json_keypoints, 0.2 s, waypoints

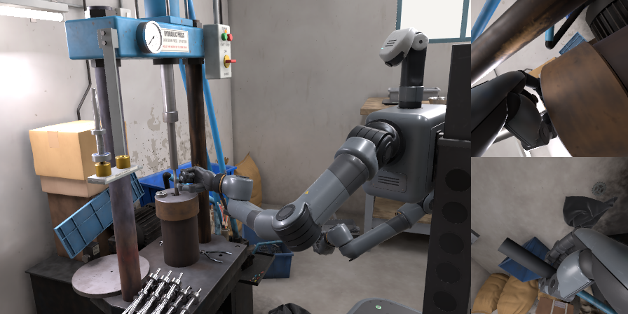R 421 -168 437, 79 -61 1, 4 4 -100, 17, tips 16 30 123, 25 64 125, 6 64 125, -14 64 121. L 631 421 790, 52 85 -2, -84 51 -21, 0, tips 17 -39 107, 25 -62 108, 6 -44 67, -13 -42 59. Base. Camera -315 1150 1168, 66 -71 -24, -74 -67 -4
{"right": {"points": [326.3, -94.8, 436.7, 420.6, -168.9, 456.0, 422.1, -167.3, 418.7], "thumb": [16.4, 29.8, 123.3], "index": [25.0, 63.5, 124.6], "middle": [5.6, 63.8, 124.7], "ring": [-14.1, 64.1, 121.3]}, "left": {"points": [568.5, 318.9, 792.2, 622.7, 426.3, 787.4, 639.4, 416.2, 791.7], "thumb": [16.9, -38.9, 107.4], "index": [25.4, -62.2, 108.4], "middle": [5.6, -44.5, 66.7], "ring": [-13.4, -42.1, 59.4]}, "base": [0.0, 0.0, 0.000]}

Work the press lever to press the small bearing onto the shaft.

{"right": {"points": [325.3, -94.9, 432.7, 419.8, -168.8, 444.6, 420.6, -167.9, 421.9], "thumb": [17.6, 40.9, 121.4], "index": [24.5, 63.7, 124.7], "middle": [5.6, 63.9, 124.4], "ring": [-14.0, 64.2, 121.3]}, "left": {"points": [569.0, 318.8, 792.2, 623.1, 426.3, 787.5, 640.1, 416.0, 791.8], "thumb": [17.6, -40.8, 106.5], "index": [25.3, -59.3, 106.9], "middle": [5.6, -44.5, 66.8], "ring": [-13.5, -42.1, 59.5]}}
